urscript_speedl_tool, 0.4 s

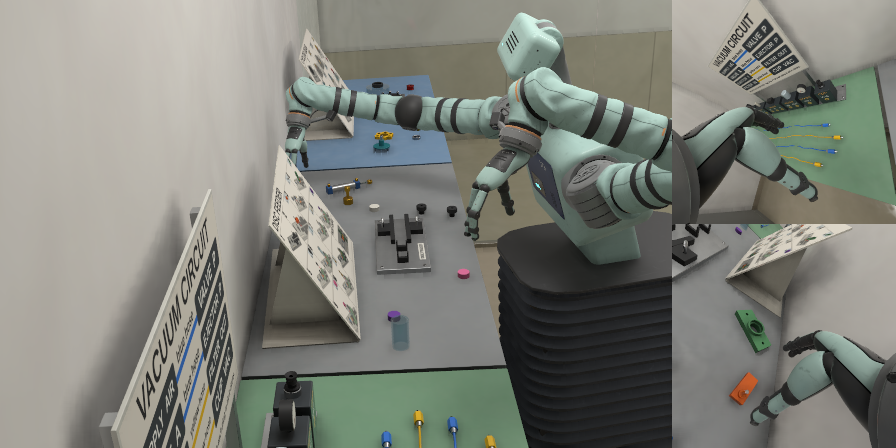R -158 820 2048, 0 100 0, -39 0 -92, 81, tips 13 -10 103, 20 89 104, 5 90 105. L 201 582 1195, 0 100 0, 73 0 68, 81, tips 13 10 103, 18 -89 104, 3 -90 105. Base. Camera 922, -3 43 90, 100 7 0

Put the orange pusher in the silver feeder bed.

speedl(in_tool([0.000, 0.001, 0.045, 0.00, 0.00, 0.00]), a=5) # right
rq_move(40) # right
set_thumb([0.000, 0.022, 0.002]) # right
set_index([0.000, -0.022, 0.004]) # right
set_middle([0.000, -0.032, 0.000]) # right
speedl(in_tool([0.000, 0.000, 0.000, 0.00, 0.00, 0.00]), a=5) # left
rq_move(0) # left
set_thumb([0.000, 0.000, 0.000]) # left
set_index([0.000, 0.000, 0.000]) # left
set_middle([0.000, 0.000, 0.000]) # left
set_base([0.000, 0.000, 0.000])
